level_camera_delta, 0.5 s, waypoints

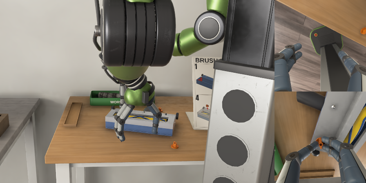R -44 407 1157, 0 100 -7, 21 -7 -97, 6, tips 0 -12 145, 12 12 147, -12 11 148. L 14 363 786, -1 100 -1, 90 2 43, 92, tips 0 55 146, 12 -54 147, -12 -54 147. Base. Camera 474, 1 29 96, 100 -3 0

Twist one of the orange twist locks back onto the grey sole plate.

R500510499499500499494t500519490i500483492m500482492 L500500500500500500501t500500500i500499500m500499500 B500500500
